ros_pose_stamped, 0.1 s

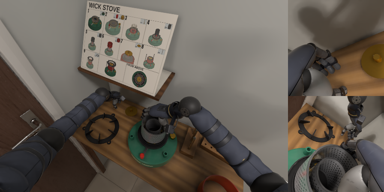R 482 27 218, 1 6 -100, 41 91 6, 96, tips 17 -20 119, 21 113 120, 4 112 123, -12 107 121, -28 105 102. L 679 290 78, 0 0 -100, -100 4 0, 34, tips 15 -22 124, 21 -71 125, 4 -71 125, -12 -72 122, -28 -74 109. Base. Camera 129 14 771, 68 12 -72, 18 -98 0
right_pose: {position: {x: 0.4824, y: 0.0274, z: 0.2180}, orientation: {x: -0.211, y: -0.977, z: -0.032, w: 0.002}}
right_gripper: {position: 0.0960}
right_thumb: {thumb_x: 0.0170, thumb_y: -0.0202, thumb_z: 0.1191}
right_index: {index_x: 0.0210, index_y: 0.1130, index_z: 0.1195}
right_middle: {middle_x: 0.0039, middle_y: 0.1117, middle_z: 0.1230}
right_ring: {ring_x: -0.0125, ring_y: 0.1074, ring_z: 0.1211}
right_little: {little_x: -0.0284, little_y: 0.1053, little_z: 0.1017}
left_pose: {position: {x: 0.6786, y: 0.2902, z: 0.0781}, orientation: {x: 0.694, y: -0.720, z: 0.002, w: 0.000}}
left_gripper: {position: 0.0340}
left_thumb: {thumb_x: 0.0151, thumb_y: -0.0223, thumb_z: 0.1243}
left_index: {index_x: 0.0208, index_y: -0.0714, index_z: 0.1254}
left_middle: {middle_x: 0.0042, middle_y: -0.0713, middle_z: 0.1249}
left_ring: {ring_x: -0.0124, ring_y: -0.0720, ring_z: 0.1219}
left_little: {little_x: -0.0276, little_y: -0.0740, little_z: 0.1093}
base: {forward: 0.0000, left: 0.0000, turn_left: 0.000}

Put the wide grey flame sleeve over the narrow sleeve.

right_pose: {position: {x: 0.4843, y: 0.0285, z: 0.2042}, orientation: {x: -0.211, y: -0.977, z: -0.042, w: 0.002}}
right_thumb: {thumb_x: 0.0133, thumb_y: -0.0031, thumb_z: 0.1231}
right_index: {index_x: 0.0190, index_y: 0.0956, index_z: 0.1246}
right_middle: {middle_x: 0.0051, middle_y: 0.0966, middle_z: 0.1249}
right_ring: {ring_x: -0.0111, ring_y: 0.0991, ring_z: 0.1231}
right_little: {little_x: -0.0284, little_y: 0.1054, little_z: 0.1019}
left_pose: {position: {x: 0.6785, y: 0.2903, z: 0.0781}, orientation: {x: 0.694, y: -0.720, z: 0.002, w: 0.000}}
left_gripper: {position: 0.0341}
left_thumb: {thumb_x: 0.0145, thumb_y: -0.0224, thumb_z: 0.1239}
left_index: {index_x: 0.0207, index_y: -0.0708, index_z: 0.1254}
left_middle: {middle_x: 0.0042, middle_y: -0.0714, middle_z: 0.1248}
left_ring: {ring_x: -0.0124, ring_y: -0.0719, ring_z: 0.1219}
left_little: {little_x: -0.0275, little_y: -0.0743, little_z: 0.1093}
base: {forward: -0.0001, left: -0.0001, turn_left: 0.000}
